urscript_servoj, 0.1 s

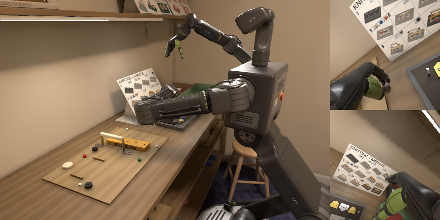R joints 114 35 -78 82 -101 93 -135, 563 -178 384, 0 0 -100, 100 0 0, 96, tips 15 -12 123, 21 106 124, 4 106 125, -13 107 122, -28 104 102. L joints 76 31 -87 108 40 -90 91, 510 94 58, 1 -1 -100, -97 -24 0, 5, tips 15 -35 124, 24 -55 126, 6 -55 126, -10 -41 59, -22 -41 54. Torso joints 370. Base. Camera -205 950 574, 56 -74 -37, -80 -59 -1
servoj([1.9854, 0.6174, -1.3598, 1.4305, -1.7688, 1.6182, -2.3534]) # right
rq_move(0) # right
set_thumb([0.015, -0.012, 0.123]) # right
set_index([0.021, 0.106, 0.124]) # right
set_middle([0.004, 0.106, 0.125]) # right
set_ring([-0.013, 0.107, 0.122]) # right
set_little([-0.028, 0.104, 0.102]) # right
servoj([1.3254, 0.5385, -1.5168, 1.8784, 0.6969, -1.5636, 1.5865]) # left
rq_move(241) # left
set_thumb([0.015, -0.035, 0.124]) # left
set_index([0.024, -0.055, 0.126]) # left
set_middle([0.006, -0.055, 0.126]) # left
set_ring([-0.010, -0.041, 0.059]) # left
set_little([-0.022, -0.041, 0.054]) # left
set_torso([0.370])
set_base([0.000, 0.000, 0.0000])

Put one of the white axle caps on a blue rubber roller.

servoj([1.3355, 0.3772, -1.5101, 1.8681, 0.7076, -1.7139, 1.6989]) # left
rq_move(255) # left
set_thumb([0.015, -0.043, 0.122]) # left
set_index([0.023, -0.052, 0.125]) # left
set_middle([0.006, -0.050, 0.124]) # left
set_ring([-0.011, -0.041, 0.059]) # left
set_little([-0.021, -0.041, 0.053]) # left
set_base([0.000, 0.000, -0.0002])
